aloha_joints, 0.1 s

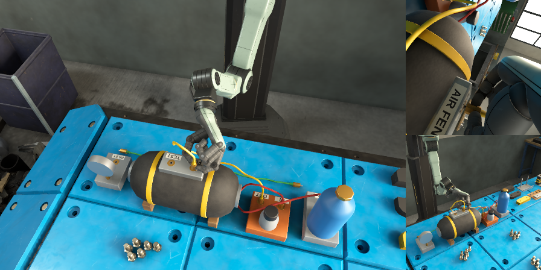R joints 29 27 109 27 -70 -100, 731 -280 1017, 69 -62 -37, 64 76 -8, 1, tips 20 42 128, 24 70 131, 8 54 76, -14 51 67. Torso joints 545. Base. Camera 1201 -238 1790, -60 -1 -80, 2 100 -3
[0.509, 0.466, 1.898, 0.465, -1.226, -1.739, 0.01, 0.020, 0.042, 0.128, 0.024, 0.070, 0.131, 0.008, 0.054, 0.076, -0.014, 0.051, 0.067, 0.545, 0.000, 0.000, 0.000]

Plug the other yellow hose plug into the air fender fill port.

[0.496, 0.455, 1.887, 0.415, -1.200, -1.713, 0.00, 0.026, 0.067, 0.113, 0.030, 0.044, 0.114, 0.008, 0.054, 0.076, -0.014, 0.051, 0.067, 0.544, 0.000, 0.000, 0.000]
